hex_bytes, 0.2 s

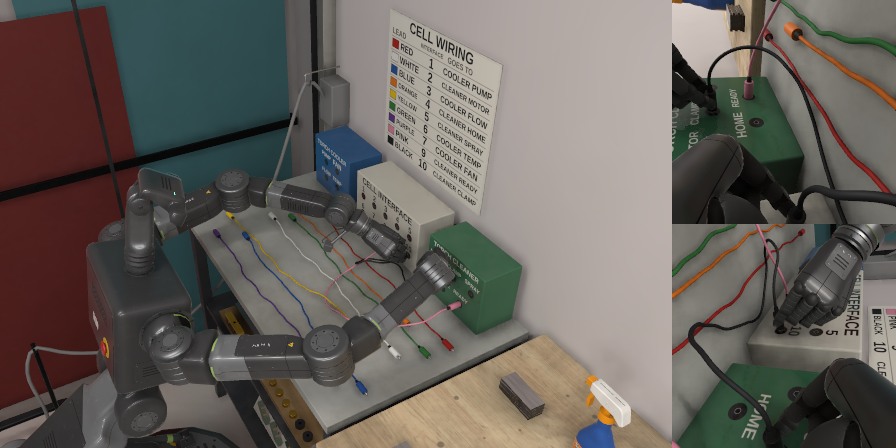R 274 1097 1276, 62 70 35, -49 0 87, 1, tips 16 35 124, 16 58 126, 7 45 62, -10 43 55, -22 42 50. L 177 1158 1442, 63 68 37, -51 0 86, 3, tips 16 -33 124, 16 -56 126, 6 -45 62, -10 -44 56, -22 -42 50. Base. Camera 1215, 0 59 81, 100 0 0

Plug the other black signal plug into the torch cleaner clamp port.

7E57EF81D800800800FFF8008008008008008008008008008008008008008008007DB81681F800800800FFF800800800800800800800800800800800800800800800800800800
